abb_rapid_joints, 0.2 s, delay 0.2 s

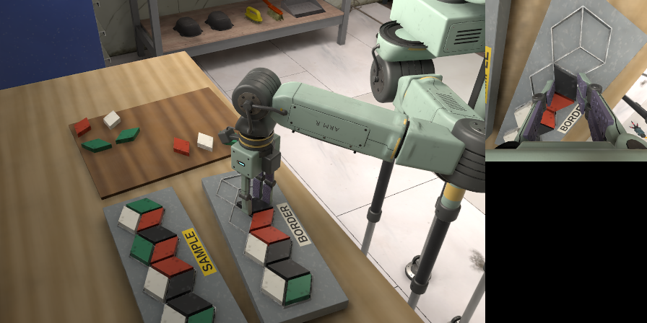R joints -84 98 78 118 77 97 18, 607 171 54, 0 0 -100, -80 -59 0, 37. Torso joints 572. Camera 785 835 712, -17 -76 -63, -97 23 0
MoveAbsJ [-84.3,98.2,77.6,118.1,76.9,96.7,18.0], vmax, fine, tool0;
g_MoveTo 36.9;
Set_torso [571.8];

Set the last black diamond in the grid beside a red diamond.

MoveAbsJ [-84.2,98.2,77.9,118.1,77.1,96.6,18.0], vmax, fine, tool0;
g_MoveTo 50.1;
